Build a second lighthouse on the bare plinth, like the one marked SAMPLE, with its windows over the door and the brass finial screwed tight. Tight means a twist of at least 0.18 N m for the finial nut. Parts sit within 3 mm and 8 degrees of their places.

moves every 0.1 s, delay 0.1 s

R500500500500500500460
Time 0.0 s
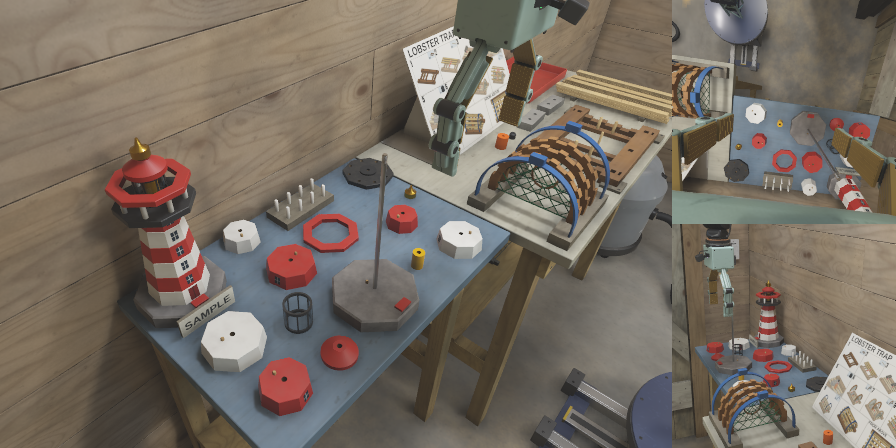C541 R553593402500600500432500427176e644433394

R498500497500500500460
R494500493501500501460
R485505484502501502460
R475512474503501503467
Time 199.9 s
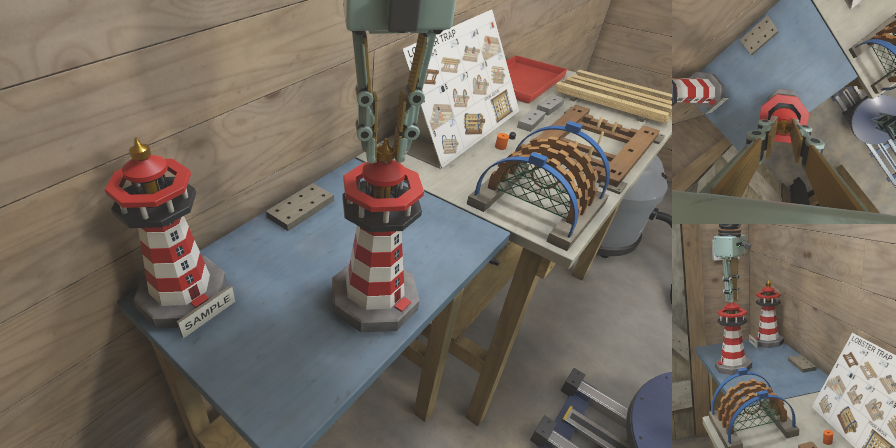C541 R518587395500600501600500495027e624451390

R499500500500542500500
R499500501500542501500
R499500501500542501500
R500500500500543501500
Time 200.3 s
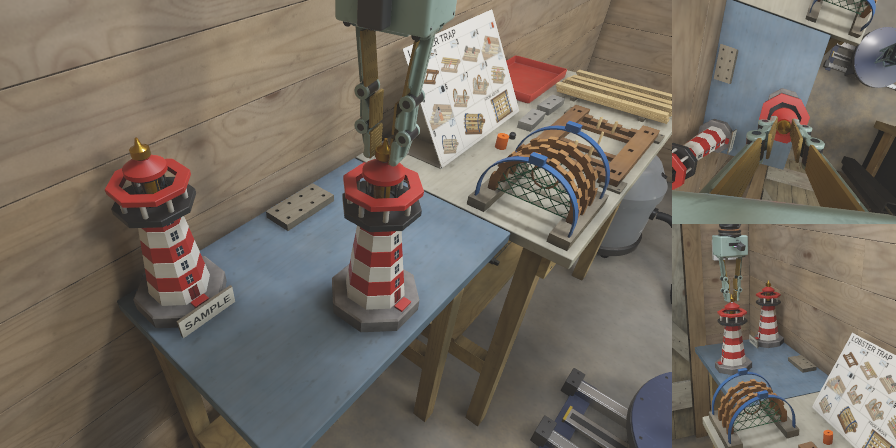C541 R518587395500600501579500439027e624451390

R499500500500543501500
R499500500500542501500
R499500501500542501500
R499500501500543500500
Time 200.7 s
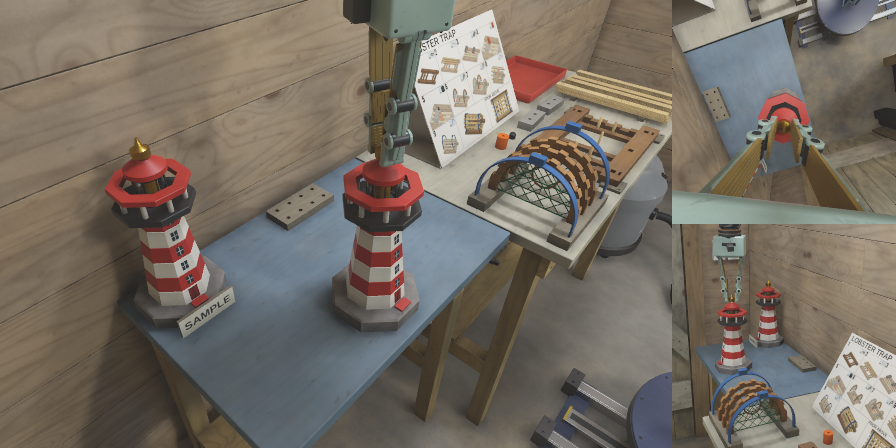C541 R518587395500600500530500404027e624451390

R499500501500543500500
R499500500500543500500
R500500500501542501500
R500500500501542501500
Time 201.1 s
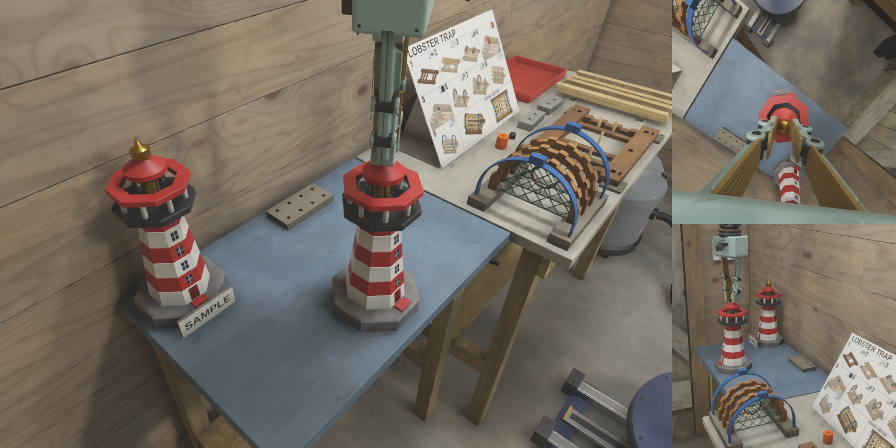C541 R518587395500600500469500405027e624451390

R499500501500543501500
R499500501500543500500
R499500501500542500500
R500500501500542500500
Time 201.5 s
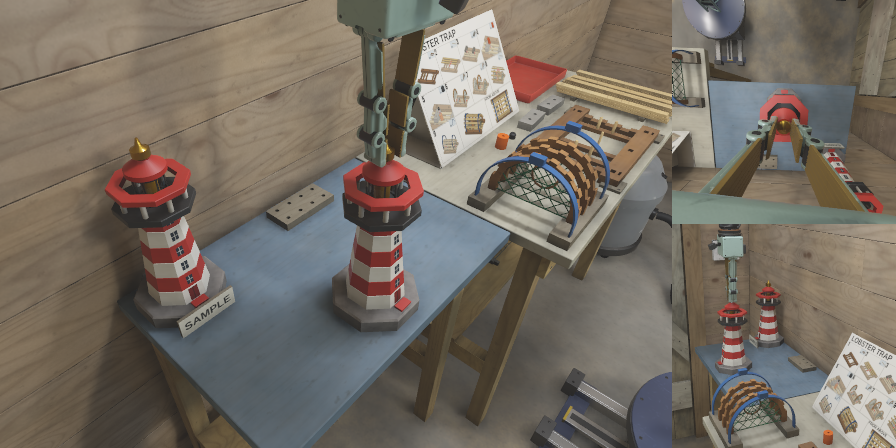C541 R518587395500600500420500440027e624451390

R500500501500542501500
R500500501500543501500
R500500501500543500500
R499500501500542500500
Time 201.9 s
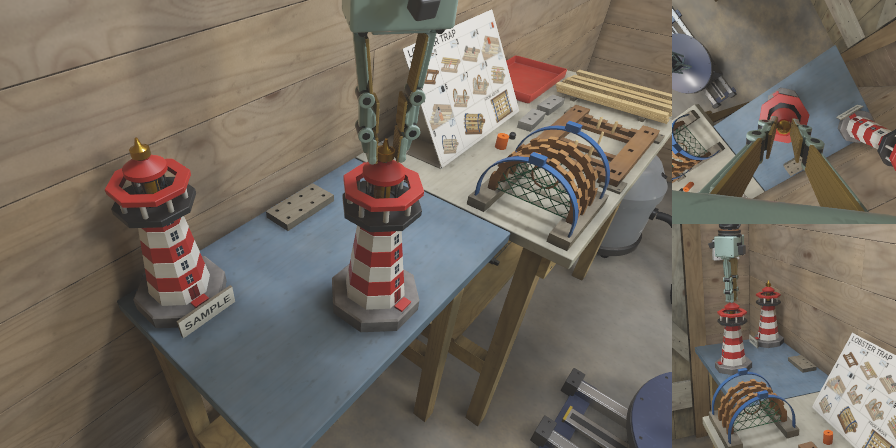C541 R518587395500600500400500497027e624451390

R500500501500542501500
R500500501500542501500
R500500501500543501500
R500500501500543500500
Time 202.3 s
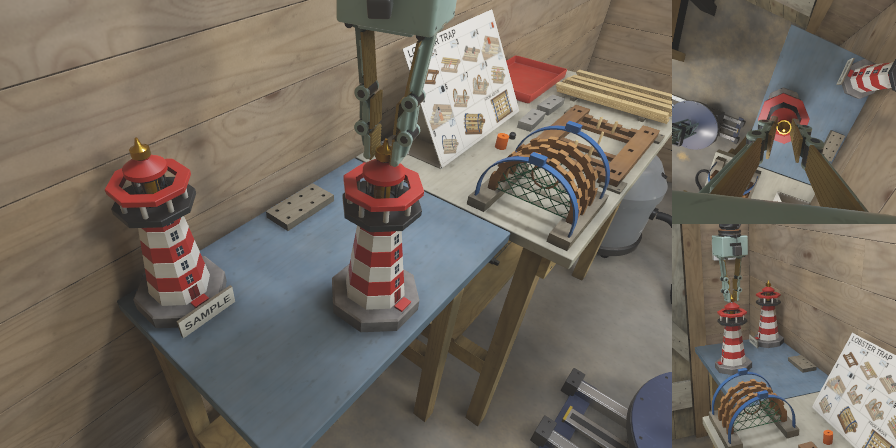C541 R518587395500600500416500554027e624451390

R500500501500543500500
R500500501500542500500
R500500501500531500500
R500500501500515500500
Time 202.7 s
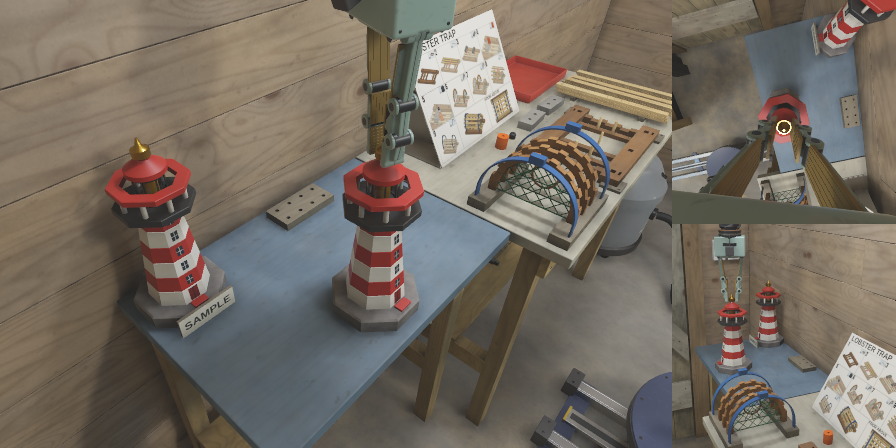C541 R518587395500600500463500593027e624451390

hold
hold
R500500501500500500510
hold
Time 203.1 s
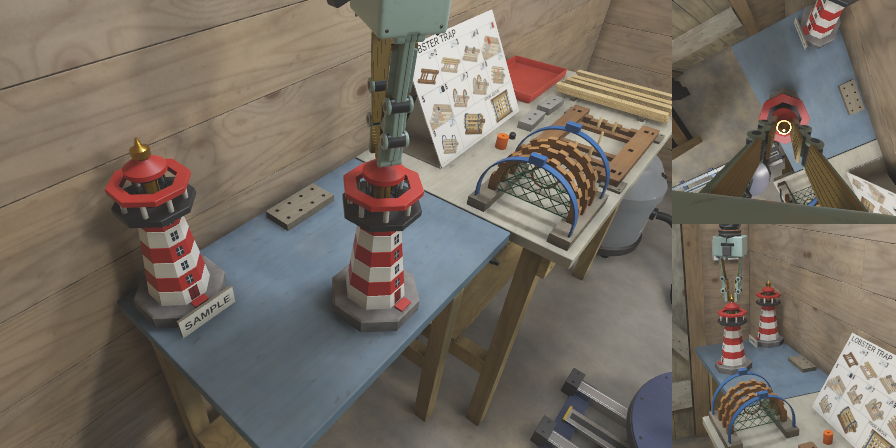C541 R518588395500600500476500597027e624451390

hold
hold
R500500500500499500500
R500500499500489500500
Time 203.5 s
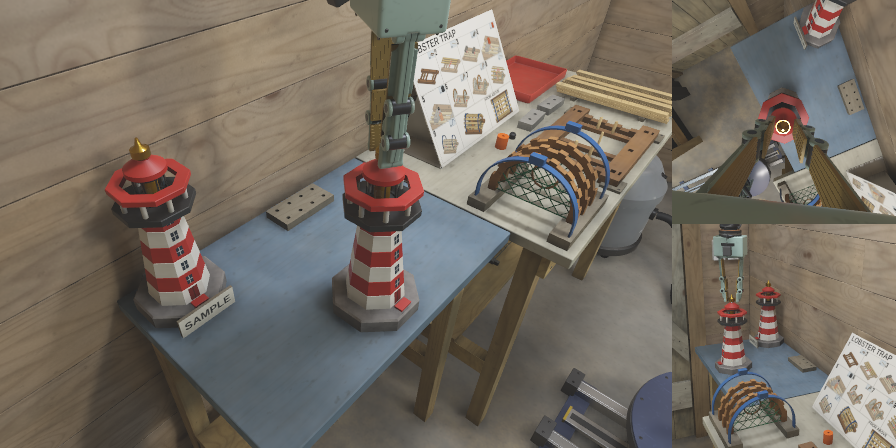C541 R518588395500600500476500597037e624451391

R500500500500473500500
R500500500500462500500
R500500500500458500500
R500500500500458500500
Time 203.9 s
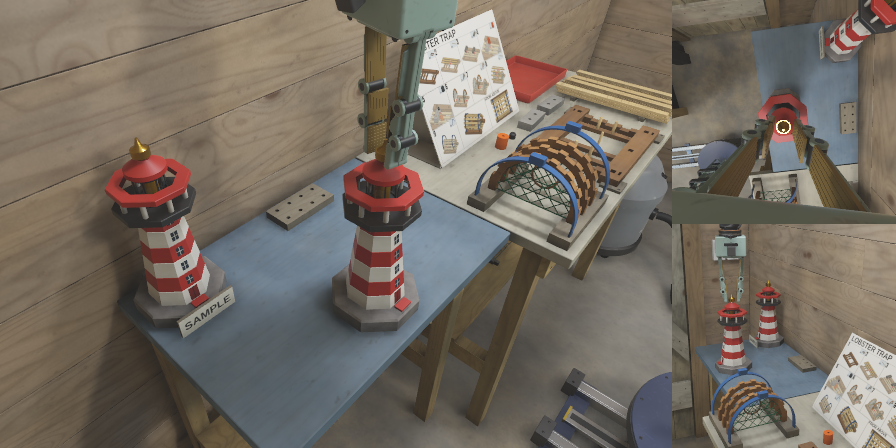C541 R518588395500600500441500581037e624451390

R500500500501458500500
R500500500501458500500
R500500499500458500500
R500500500500458500500
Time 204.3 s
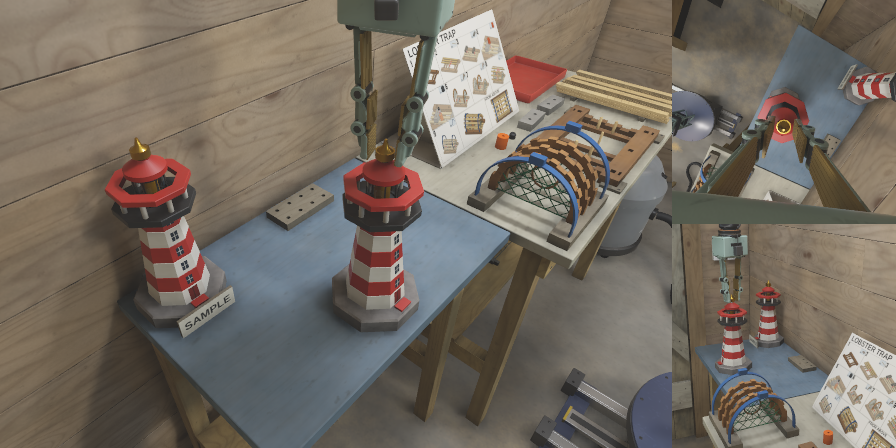C541 R518588395500600501405499533037e624451390

R500500501500458500500
R500500500500458499500
R500500500500458499500
R500500500500458500500
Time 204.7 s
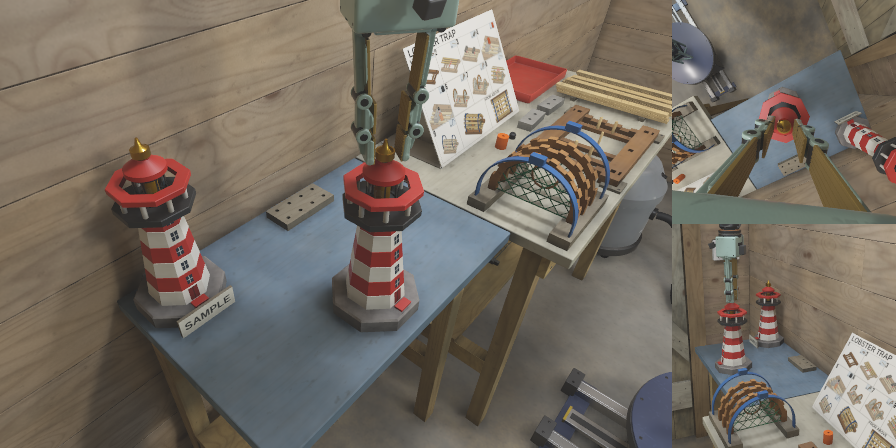C541 R518588395500600500404500473037e624451390

R500500500500458500500
R500500500500459500500
R499501500500459500500
R500500500500458500500
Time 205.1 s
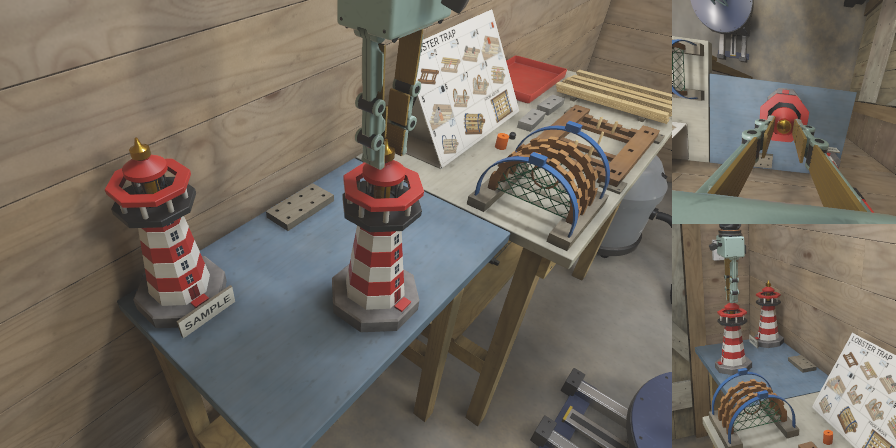C541 R518588395500600500436500423037e624451390

R500499500500458500500
R500500500500458500500
R500500500501458500500
R500500500501459500500
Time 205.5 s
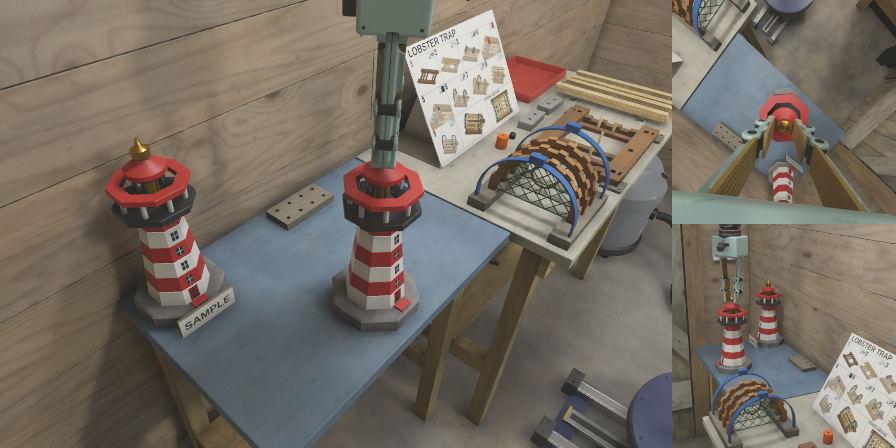C541 R518588395500600500492500400037e624451390

R500500499500459500500
R500500500500458499500
R500500501500458500500
R500500500500458500500
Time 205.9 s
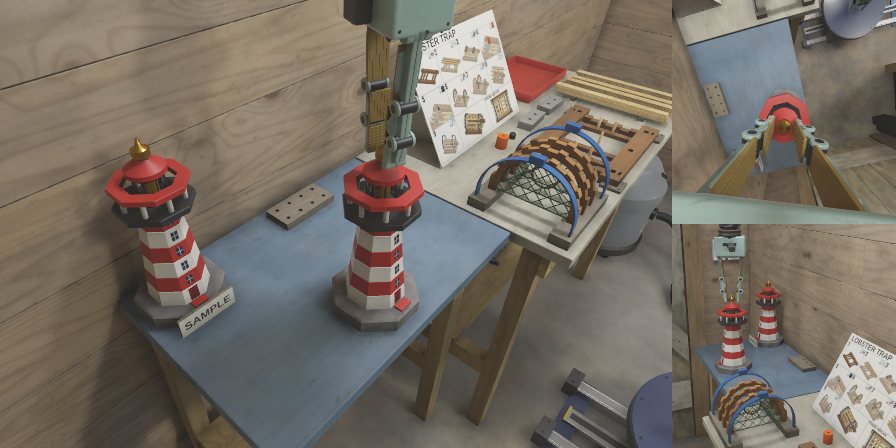C541 R518588395500600500550500413037e624451390

R501499501500458500500
R500500500500458500500
R500501500500458500500
R500500500500459500500
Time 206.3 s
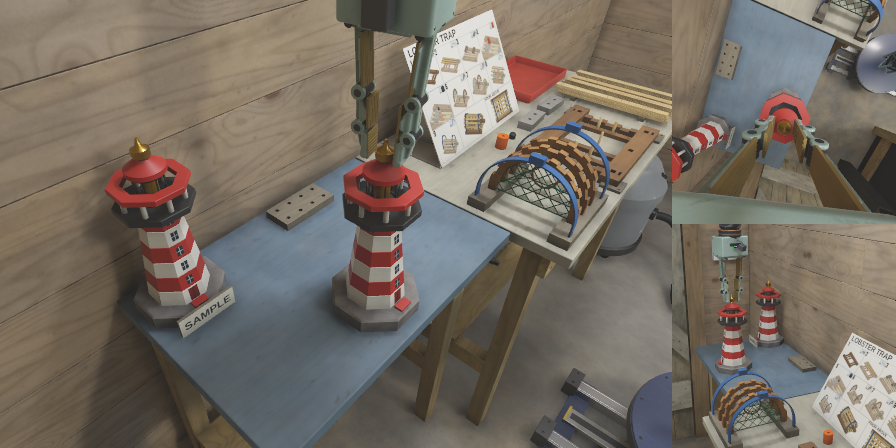C541 R518588395500600500590500457037e624451390

R499500500500459500500
R500500500501458500500
R500500500501458500500
R500500499500458500500
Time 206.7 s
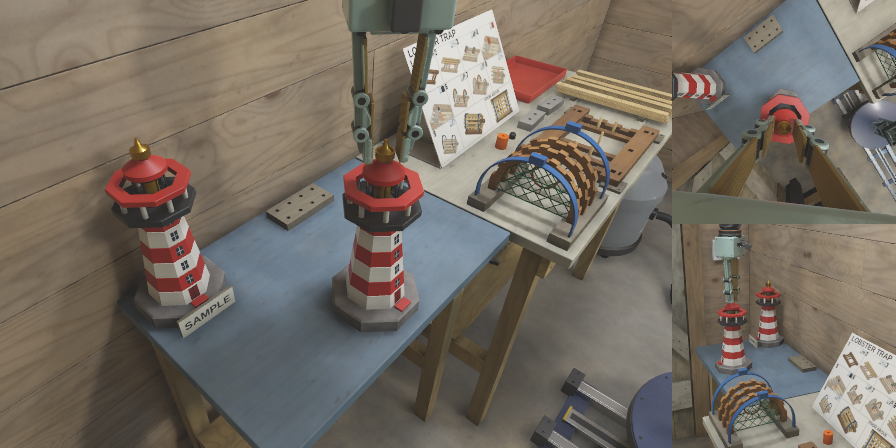C541 R518588395500600501599500516037e624451390

R500500500500458500500
R500500500500459500500
R500499500500459500500
R500500500500463499500
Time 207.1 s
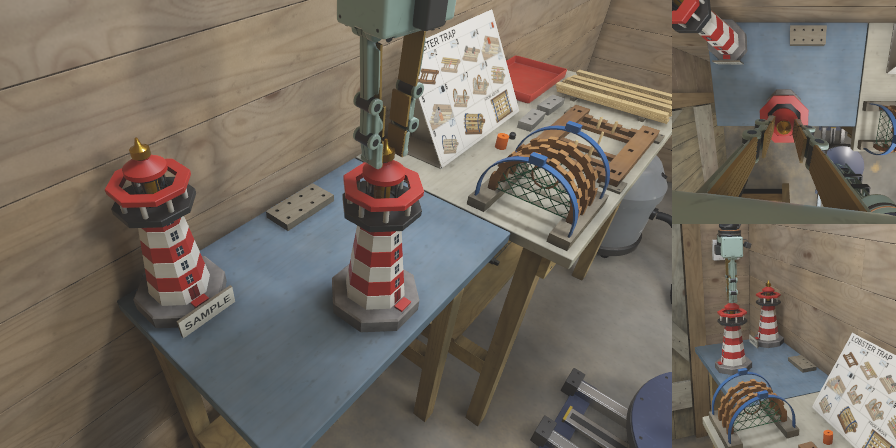C541 R518588395499600500573500569037e624451390

R500500500500478500500
hold
R500500500500500500500
R500500500
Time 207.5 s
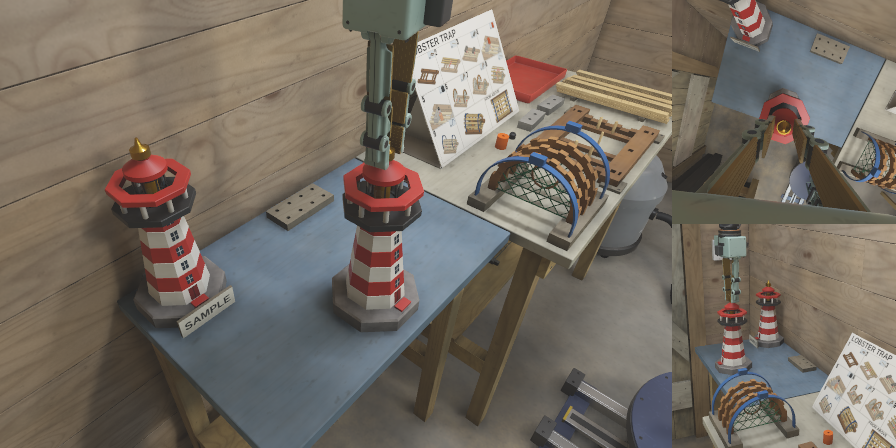C541 R518587395500600500551500586037e624451390

hold
R500499501500500500463
R500500500
hold
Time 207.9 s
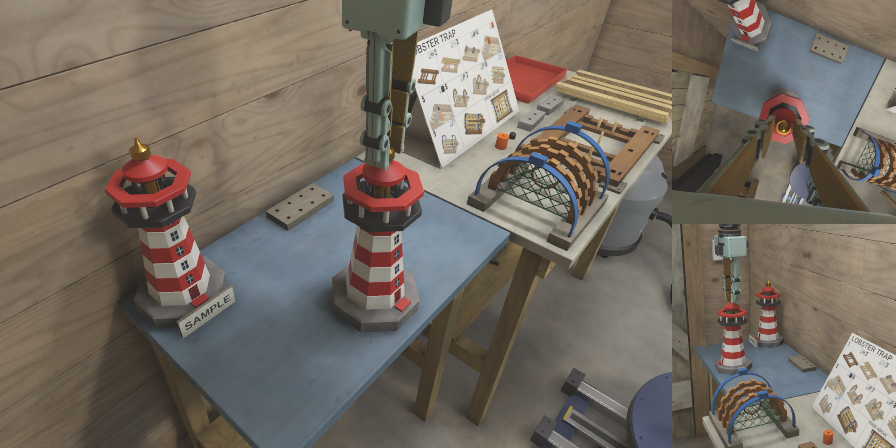C541 R518587395500600500552500586034e624451390

hold
hold
hold
R501500500500505500500
R501500500500520500500
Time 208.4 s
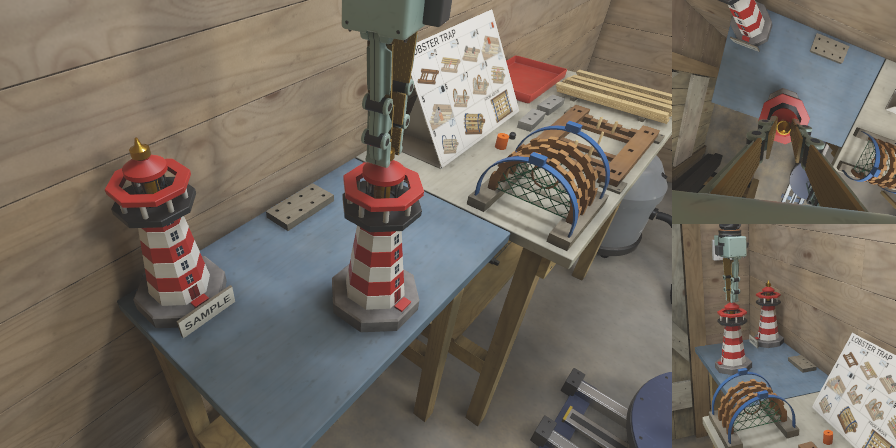C541 R518588395500600500552500586027e624451390

R501500500500535500500
R500500500500542500500
R500500500500542500500
R500500500500542500500
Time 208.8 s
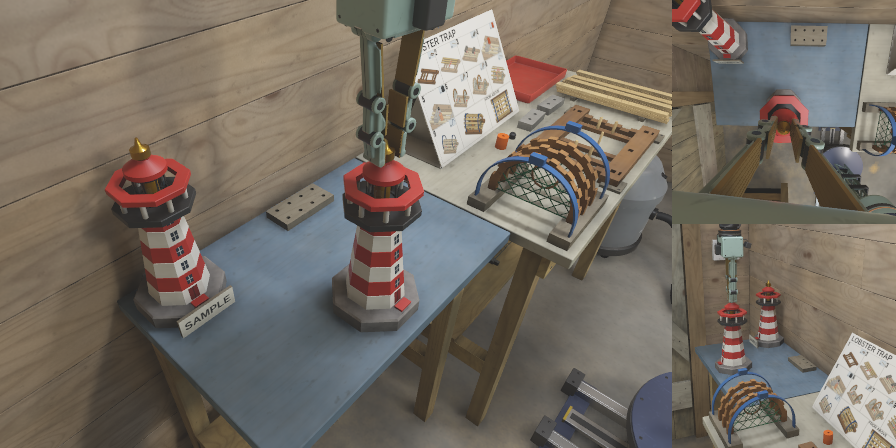C541 R518588395500600500581500558027e624451390

R500500500500542500500
R500500500500542500500
R500500500500542500500
R500500500500542501500
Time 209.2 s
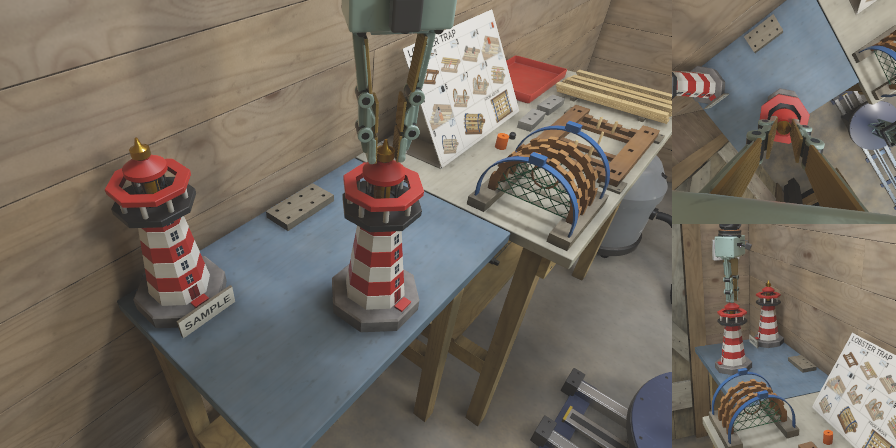C541 R518588395500600500600500502027e624451390

R499500500500542501500
R499500500500542501500
R499500500500542500500
R499500500500542501500
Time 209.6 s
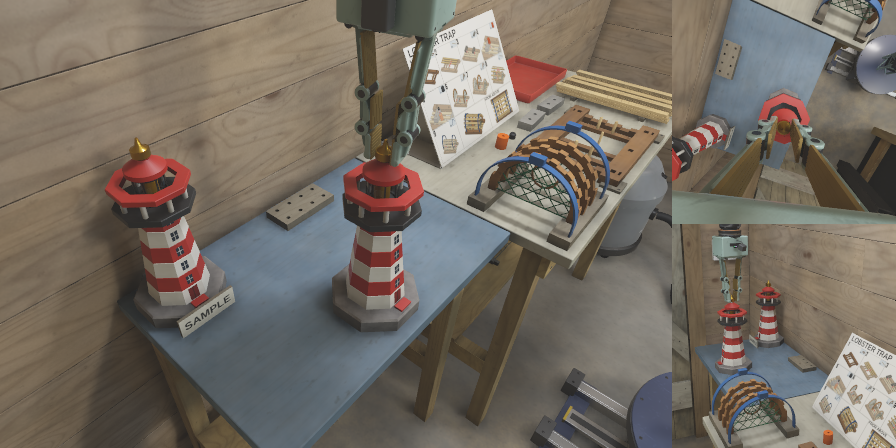C541 R518588395500600500583500444027e624451390

R499500500500542501500
R499500500500542501500
R498500500500542501500
R499500500500542501500
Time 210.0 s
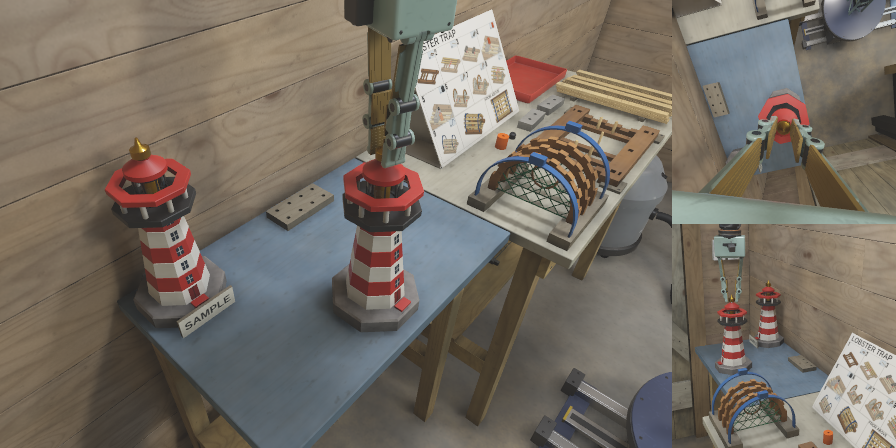C541 R518588395500600500537500407027e624451390

R499500500500542501500
R499500500500542501500
R498500501500542500500
R498500501500541500500
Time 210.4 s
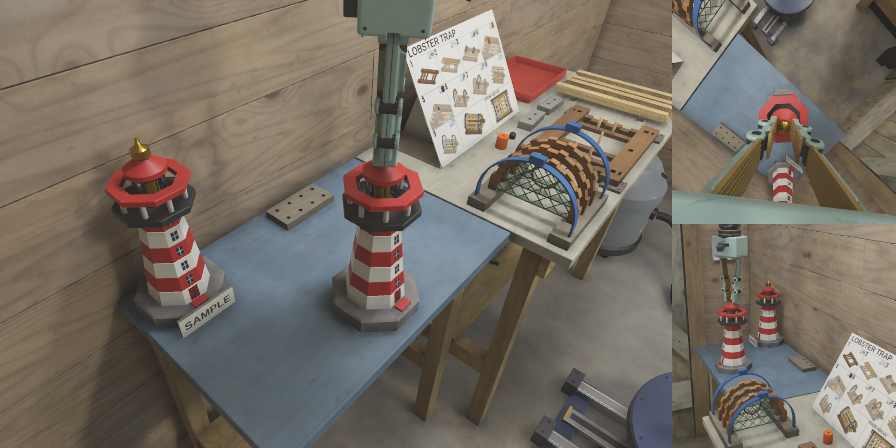C541 R518588395500600500477500403027e624451390

R499500501500542500500
R500501500501542501500
R500501500501542501500
R499500501501542500500
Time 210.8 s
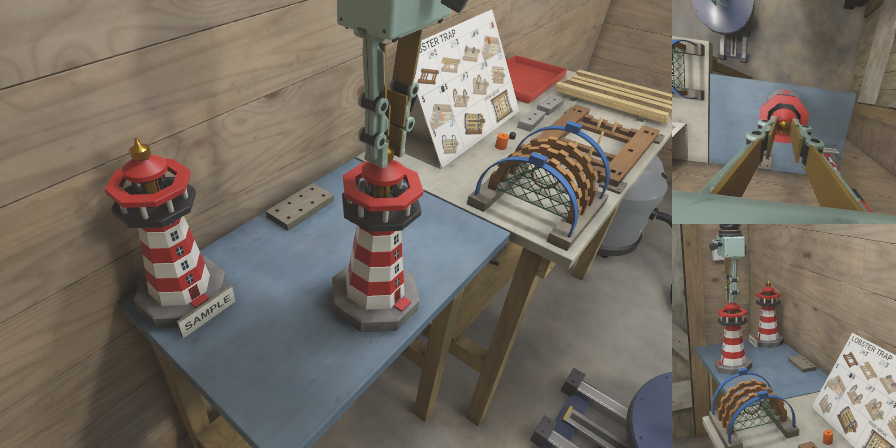C541 R518588395500600500426500433027e624451390

R499500502500542500500
R499500501500542500500
R500501501500542501500
R500501501500542501500
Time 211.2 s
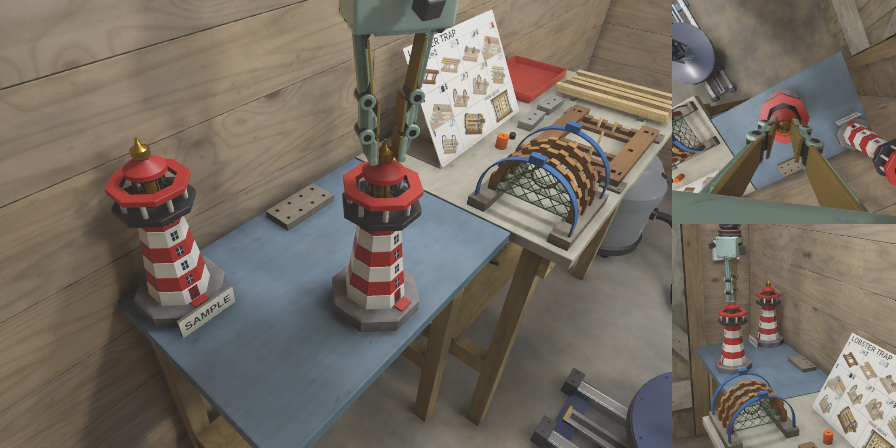C541 R518588395500600500401500487027e624451390

R500500502500542501500
R500500502500542500500
R500500502501542500500
R500500501501542500500
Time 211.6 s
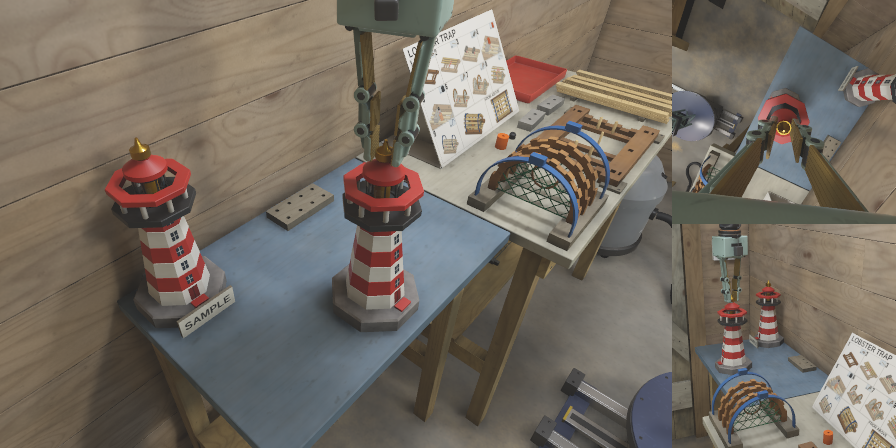C541 R518588395500600500411500545027e624451390

R500500501500542500500
R500500501500542500500
R501500502500540500500
R501500501501528500500
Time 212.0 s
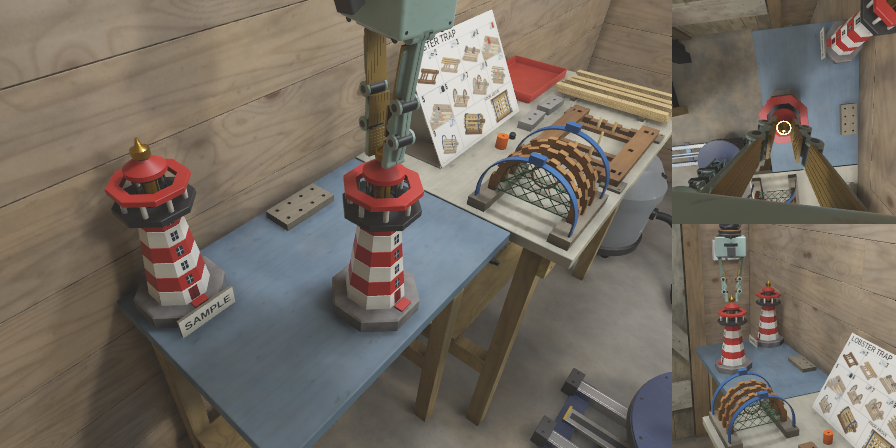C541 R518588395500600500453500588027e624451390

R501500501500513500500
hold
hold
R501500501501499500510
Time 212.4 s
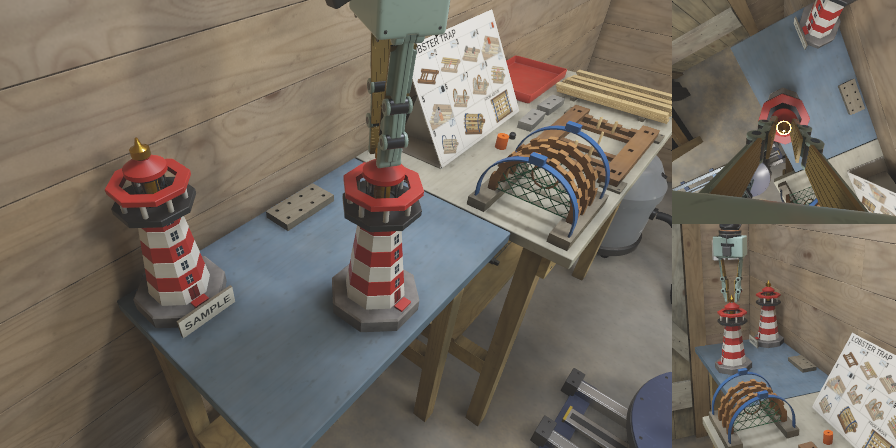C541 R518588395500600500477500597027e624451390

hold
hold
hold
R500500500500499500500
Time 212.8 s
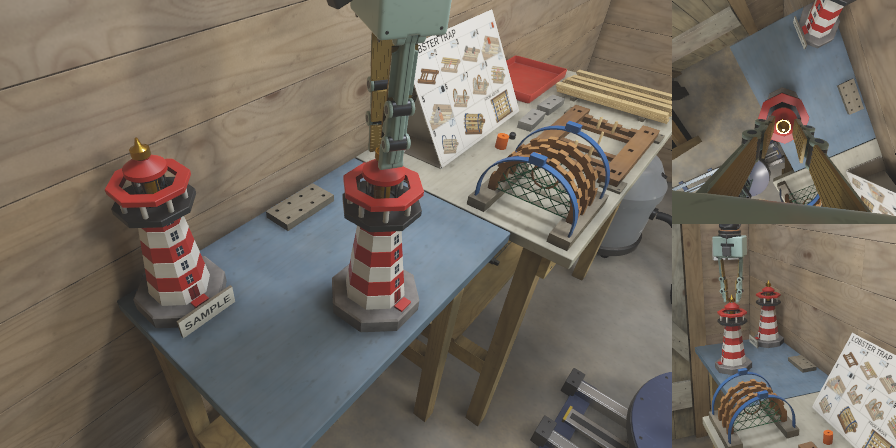C541 R518588395500600501476499597037e624451390

R500500500500486500500
R500500500500470500500
R500500500500460500500
R500500500500458500500
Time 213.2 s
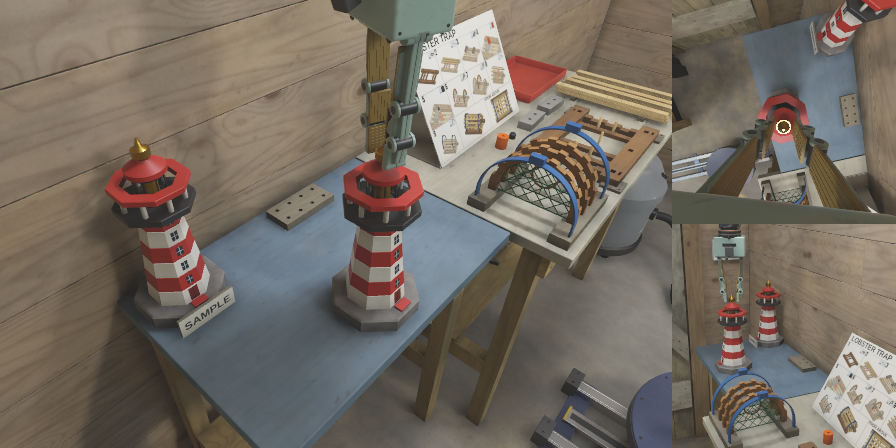C541 R518588395500600501451499587037e624451390

R500500500500458499500
R500500500500458499500
R499501500500458500500
R500500500500458500500
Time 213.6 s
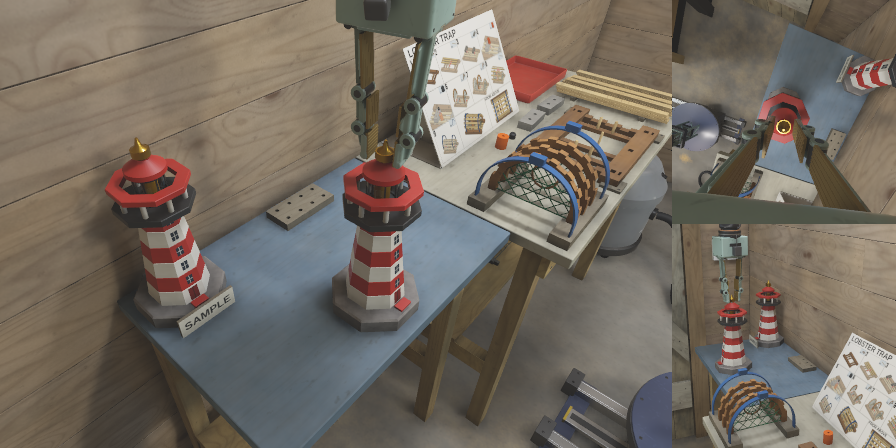C541 R518588395500600501410500544037e624451390

R500500500500459500500
R500500500500458500500
R500500500500458500500
R500500500500458500500
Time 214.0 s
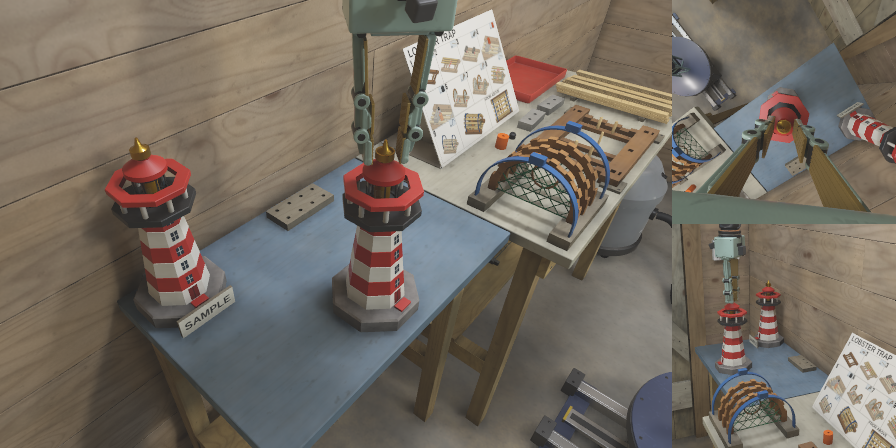C541 R518588395500600500401500485037e624451390

R500500500500458500500
R500500500500458500500
R500500500500458499500
R500500500500459499500
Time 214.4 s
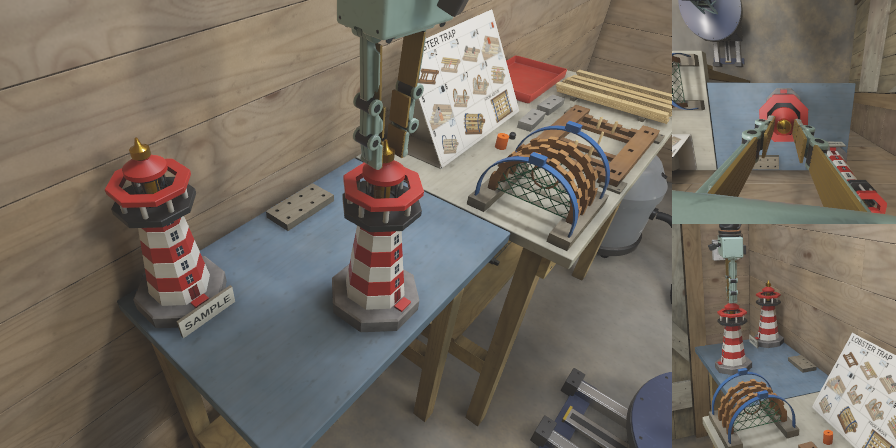C541 R518588395500600500427500431037e624451390

R500500500500458500500
R500500500500458500500
R500500500500458500500
R499500500500459500500
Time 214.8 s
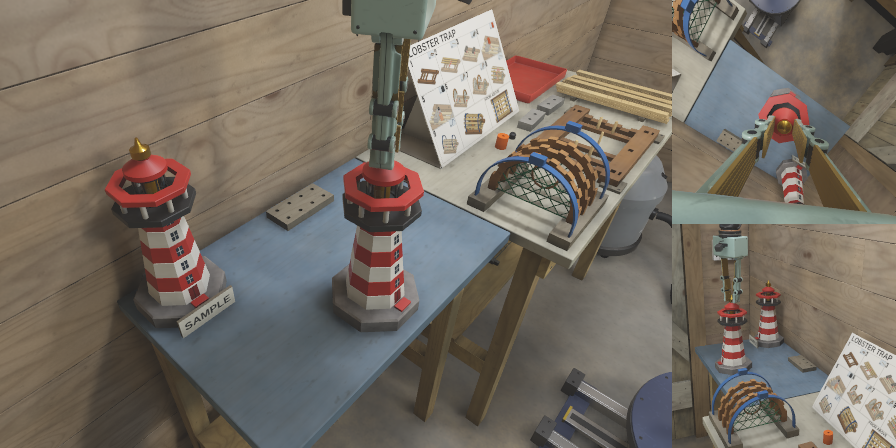C541 R518588395500600500479500402037e624451390

R500500500500458500500
R500499500501458500500
R500500500501458500500
R500500500500458500500
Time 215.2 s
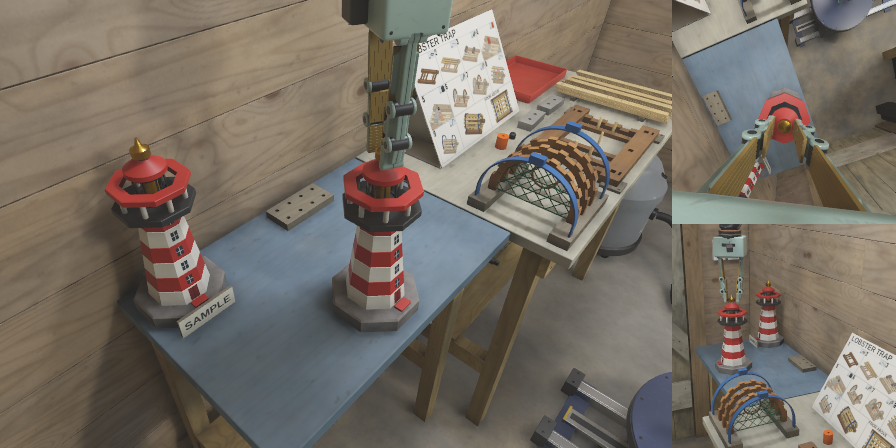C541 R518588395500600501539501408037e624451390

R500500500500459500500
R500500500500459500500
R500500500500458500500
R500500501500458500500
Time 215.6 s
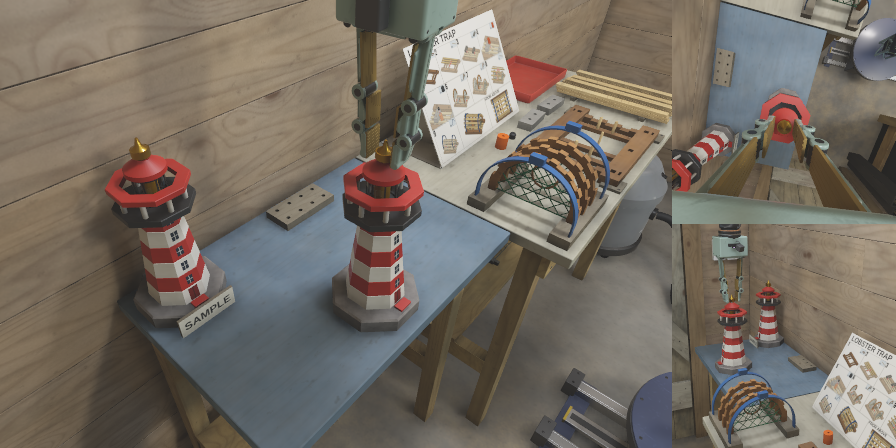C541 R518588395500600500584500445037e624451390

R500500500500458500500
R500500500500458500500
R500500500500458500500
R500500500500458500500
